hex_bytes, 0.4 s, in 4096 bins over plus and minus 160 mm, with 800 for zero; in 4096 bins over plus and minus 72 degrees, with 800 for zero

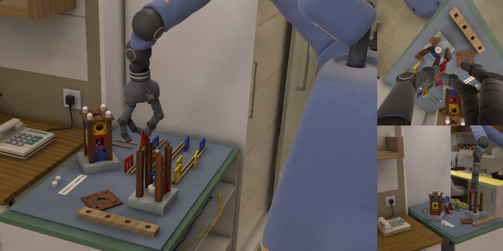R -114 664 1493, 6 99 10, -92 9 -38, 21, tips 0 -11 176, 15 56 178, -15 8 176. Base. Camera 930, 1 39 92, 100 -4 0

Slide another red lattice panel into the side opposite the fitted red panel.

7FF7FC8618277D2802F53800800800800800800800800800800800800
